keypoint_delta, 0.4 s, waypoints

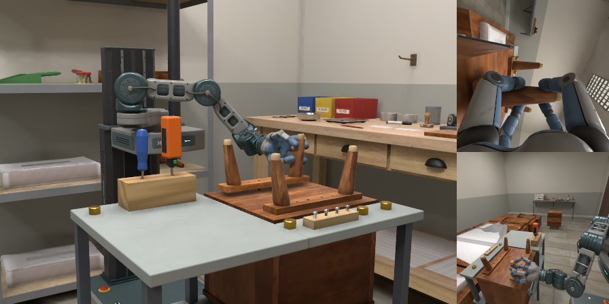R 217 219 1463, 52 -1 -85, -48 -83 -28, 43, tips 0 -33 155, 28 0 156, 0 29 156, -34 0 156. Base. Camera 321, 0 15 99, 100 0 0

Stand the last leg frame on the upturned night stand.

R500513500492488496507511505t500523490i460504475m502458472r542504474 B500500500
